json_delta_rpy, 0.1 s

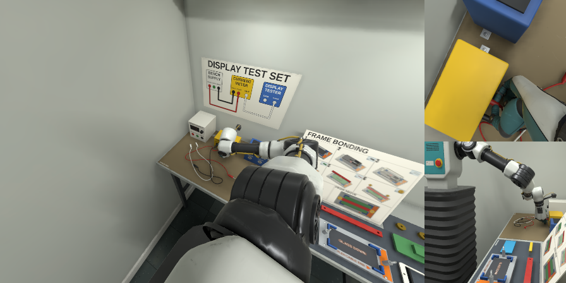R 334 -583 30, 76 -20 -62, -64 -7 -76, 0, tips 17 37 105, 18 57 108, 6 45 63, -10 43 56, -22 42 51. Base. Head -55 46. Camera 34 -69 707, 40 -57 -72, -82 -57 0

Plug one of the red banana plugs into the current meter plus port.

{"arm": {"position": {"x": 0.3, "y": -0.5, "z": 0.1}}}
